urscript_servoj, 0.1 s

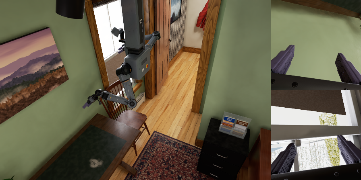R joints 28 110 -32 127 -17 9 98, 499 -360 1321, 74 45 -50, -53 85 -2, 94. L joints -31 14 41 135 -11 -67 4, 326 586 1118, 51 62 -59, -34 78 53, 94. Torso joints 733. Base. Camera -872 1453 2287, 43 -68 -60, -87 -49 -8
servoj([0.4958, 1.9130, -0.5619, 2.2159, -0.2934, 0.1558, 1.7086]) # right
rq_move(0) # right
servoj([-0.5435, 0.2504, 0.7175, 2.3528, -0.2005, -1.1737, 0.0706]) # left
rq_move(0) # left
set_torso([0.733])
set_base([0.000, 0.000, 0.0000])

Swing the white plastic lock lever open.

servoj([0.4942, 1.8988, -0.5511, 2.2519, -0.2974, 0.1447, 1.7224]) # right
servoj([-0.5362, 0.2435, 0.7309, 2.3516, -0.2215, -1.1725, 0.0731]) # left
set_base([0.000, 0.000, -0.0002])
